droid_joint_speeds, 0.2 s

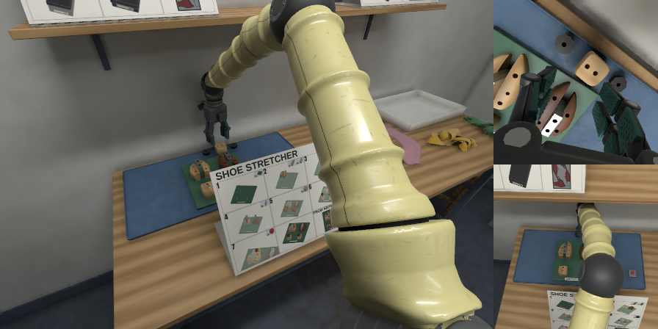R joints 126 19 10 73 -22 -56 -7, 905 -366 109, -1 1 -100, 19 -98 -1, 63. Torso joints 580. Base. Head -31 39. Camera 124 -44 639, 66 -40 -63, -51 -86 0

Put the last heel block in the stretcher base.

[-0.23, -0.13, -0.22, -0.39, 0.39, -0.06, 0.93, 0.44, 0.000, 0.000, 0.000, 0.00, 0.00, 0.00]
